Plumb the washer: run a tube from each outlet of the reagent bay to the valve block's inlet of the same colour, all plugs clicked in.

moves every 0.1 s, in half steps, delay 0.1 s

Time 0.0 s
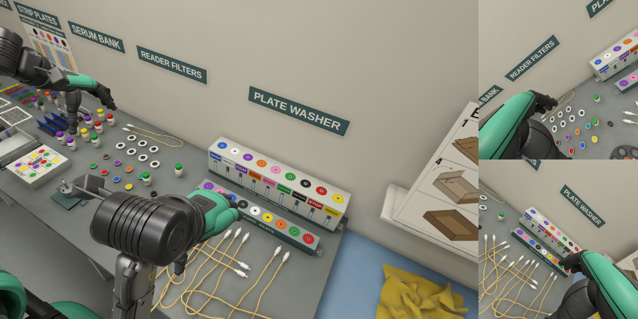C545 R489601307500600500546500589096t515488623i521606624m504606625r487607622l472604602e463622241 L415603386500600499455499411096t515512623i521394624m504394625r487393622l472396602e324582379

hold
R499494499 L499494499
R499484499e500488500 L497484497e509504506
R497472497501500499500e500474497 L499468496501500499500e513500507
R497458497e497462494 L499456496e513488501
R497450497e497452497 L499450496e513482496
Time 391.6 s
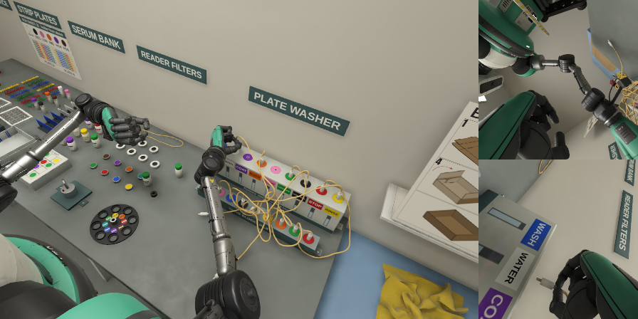C545 R509646421579520558442496581000t518538606i519552608m507545562r490543555l478542550e502633291 L444619394600491504496500600006t517468606i518438608m506456574r490460566l479461559e356636348

R500510500
R501508499
R501508499
R501508499
R501510499t501511494i502489493
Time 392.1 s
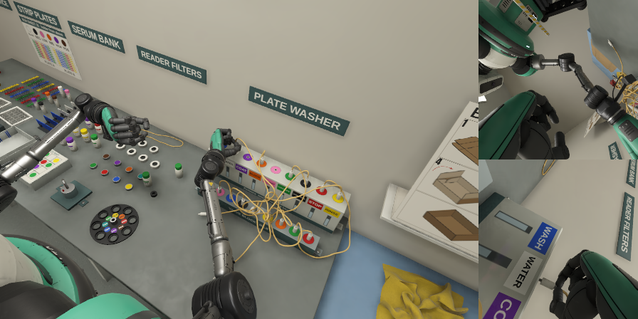C545 R509648421579519558442496581000t517538606i519552608m507545563r490543555l478542550e500634291 L444619394600491504496500600006t517468606i518438608m506456574r490460566l479461559e356636348

R501512499t502513492i503487491
R503516497t502515491i503485490
R503516497t502517489i503484488
Rt503519488i504483487
Rt503519487i504482486
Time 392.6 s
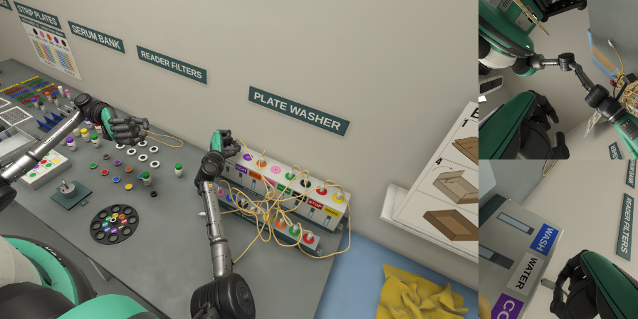C545 R509649420579519558441496581000t517539606i519552608m507545563r490543555l478542550e500634290 L444618394600491504496500600006t517468606i518438608m506456574r490460566l479461559e356636348

hold
hold
R504516499
R504520499
R506526497
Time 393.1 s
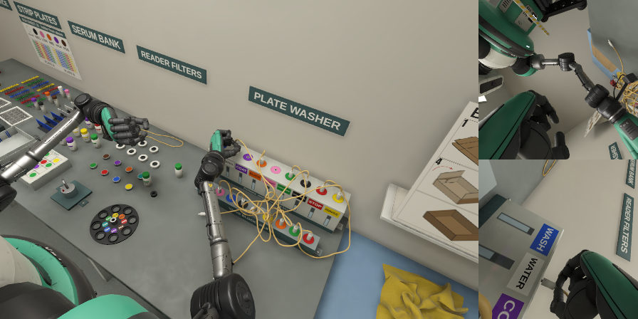C545 R509649420579519558441496581000t516539606i519552608m507545563r490543555l478542550e500635290 L444618394600491504496500600006t517468606i518438608m506456574r490460566l479461559e356636348

R506530497
R508530497
R508534497
R508536497497502500500
hold
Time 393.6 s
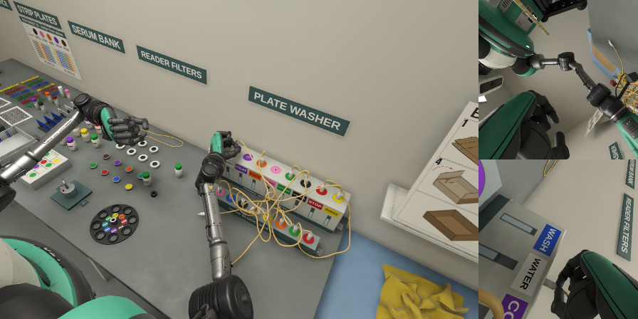C545 R509650420579518559441495581000t516539606i519552608m507545563r490543555l478542550e499635290 L443618394600491504496500600006t517468606i518438608m506456574r490460566l479461559e356636348

hold
hold
R503516500
R500508503
R497502506
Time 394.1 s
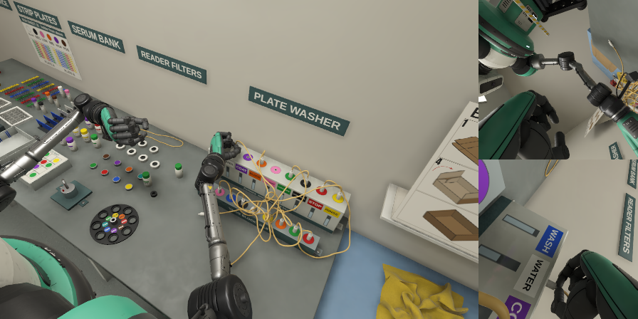C545 R509651420579519558442496581000t516539606i519552608m507545563r490543555l478542550e499635290 L444618394600491504496500600006t517468606i518438608m506456574r490460566l479461559e356636348

R497496506
hold
hold
Rt504519488i504482487
R496498501t503513491i502488491m500499503r500499502l501499502
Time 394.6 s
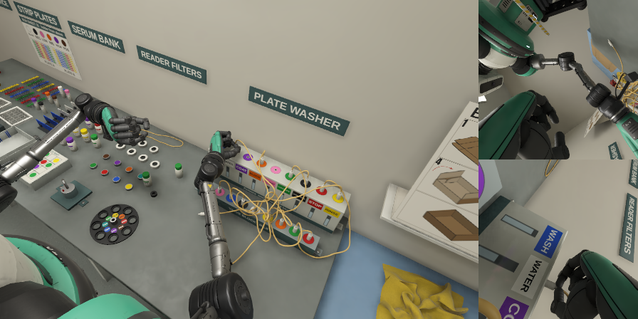C545 R509651421580519557442496581000t516539606i519552608m507545563r490543555l478542550e499635291 L444618394600491504496500600006t517468606i518438608m506456574r490460566l479461559e356636348

R494498500t502502498i500500497m500498507r500498506l501499503
Rt502494501i499509499m500499507r500499506l501498507
R494498497t501493501i498511500m500499508r500498508l500498504
R493498496t501493501m500500502r500499505l500499502
R491496494497500497500t500497500i499503501m499500502r500499503l500500502
